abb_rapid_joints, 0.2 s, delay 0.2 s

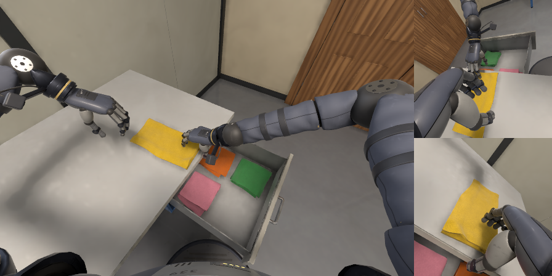R joints 90 20 -123 100 27 -18 69, 497 65 845, 10 18 -98, 46 86 21, 81, tips 15 -2 124, 21 94 125, 4 95 125, -12 95 122, -27 93 108. L joints 55 71 -44 104 115 -84 -45, 435 296 1018, -13 -4 -99, -20 98 -1, 40, tips 15 -19 124, 21 -74 125, 4 -75 125, -13 -75 122, -28 -77 109. Torso joints 694. Base. Head 2 52. Camera 125 3 1398, 62 2 -79, 4 -100 0
T_ROB_R: MoveAbsJ [90.2,20.0,-123.3,99.9,27.2,-17.8,68.6], vmax, fine, tool0;
T_ROB_R: g_MoveTo 81.2;
T_ROB_R: Set_thumb [14.7,-1.7,124.4];
T_ROB_R: Set_index [21.5,94.5,125.4];
T_ROB_R: Set_middle [3.6,94.5,125.4];
T_ROB_R: Set_ring [-12.5,95.0,121.9];
T_ROB_R: Set_little [-27.1,93.4,107.6];
T_ROB_L: MoveAbsJ [54.7,70.6,-44.2,104.1,114.6,-84.2,-45.2], vmax, fine, tool0;
T_ROB_L: g_MoveTo 40.3;
T_ROB_L: Set_thumb [15.2,-19.2,124.1];
T_ROB_L: Set_index [20.8,-74.4,125.3];
T_ROB_L: Set_middle [4.2,-74.6,125.0];
T_ROB_L: Set_ring [-12.7,-75.1,121.7];
T_ROB_L: Set_little [-27.6,-77.0,109.4];
Set_torso [693.7];
Set_base [0.0,0.0,0.0];
Set_head [2.0,51.9];

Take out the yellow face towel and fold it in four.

T_ROB_R: MoveAbsJ [89.0,17.9,-124.5,97.2,28.3,-17.2,68.1], vmax, fine, tool0;
T_ROB_R: g_MoveTo 91.9;
T_ROB_R: Set_thumb [15.1,-6.3,124.4];
T_ROB_R: Set_index [21.5,100.2,125.4];
T_ROB_R: Set_middle [3.6,100.5,125.4];
T_ROB_R: Set_ring [-12.5,100.5,121.9];
T_ROB_R: Set_little [-27.9,100.6,104.8];
T_ROB_L: MoveAbsJ [54.7,70.6,-44.2,104.1,114.6,-84.2,-45.1], vmax, fine, tool0;
T_ROB_L: Set_thumb [15.5,-19.6,124.1];
T_ROB_L: Set_index [20.7,-74.7,125.3];
T_ROB_L: Set_middle [4.3,-74.9,125.0];
T_ROB_L: Set_little [-27.6,-77.3,109.4];
